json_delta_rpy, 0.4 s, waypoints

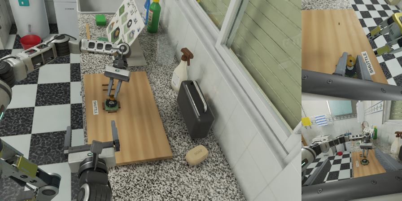R 417 -106 1227, -11 99 -7, 99 11 8, 110. L 467 272 996, -23 -71 -66, -95 31 0, 23. Base. Camera 481 -556 1798, 14 70 -70, 99 -8 11

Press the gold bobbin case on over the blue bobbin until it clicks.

{"right": {"position": {"x": 0.1, "y": -0.1, "z": 0.0}}, "left": {"position": {"x": -4.8, "y": 6.2, "z": -12.8}, "rotation": {"roll": -0.1, "pitch": -0.1, "yaw": -11.5}, "grip": 0.00}, "base": {"forward": -0.1, "left": 0.0, "turn_left": 0.0}}
